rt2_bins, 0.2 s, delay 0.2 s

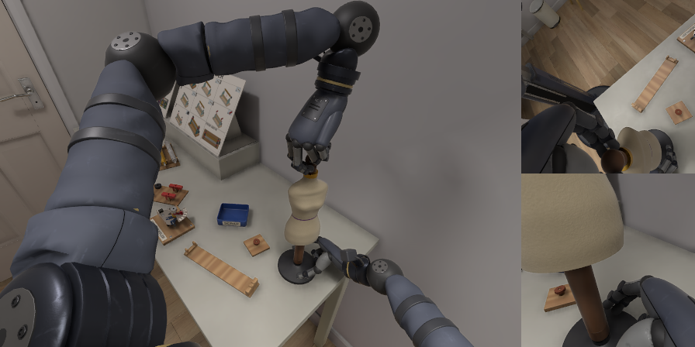R 482 279 825, -50 56 -66, 69 72 9, 66, tips 20 6 125, 24 87 125, 8 87 125, -10 41 64, -21 39 58. L 473 283 1162, 34 -4 -94, 93 -11 35, 21, tips 15 -27 124, 24 -64 125, 6 -63 125, -11 -43 55, -22 -42 51. Base. Head 45 37. Camera 110 61 1438, 57 57 -60, 71 -71 0

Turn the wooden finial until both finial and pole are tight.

0 128 128 128 128 128 128 85 128 128 128 128 128 128 128 128 128 128 128 128 128 128 128 128 128 128 128 128 121 177 128 130 128 128 126 128 128 125 128 128 128 128 128 128 128 128 128 128 128 128
